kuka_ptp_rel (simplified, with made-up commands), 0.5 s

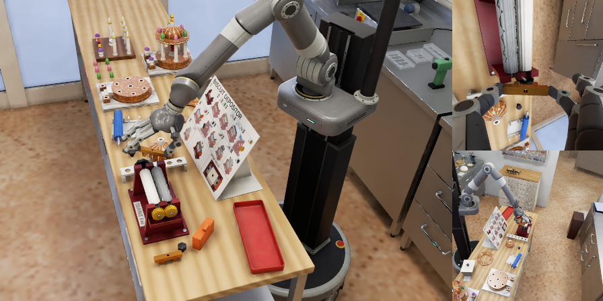R joints -5 33 -26 112 26 17 -20, 642 -206 205, 38 -22 -90, 81 -40 43, 84, tips 0 -58 176, 30 95 176, 0 49 178, -30 98 175. Torso joints 899. Base. Camera 1413 928 1333, -54 -55 -64, -74 67 5

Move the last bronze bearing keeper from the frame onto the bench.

PTP_REL {A1 11.86, A2 7.31, A3 -0.37, A4 -15.54, A5 -7.38, A6 24.08, A7 -6.78}
GRIP(68.9)
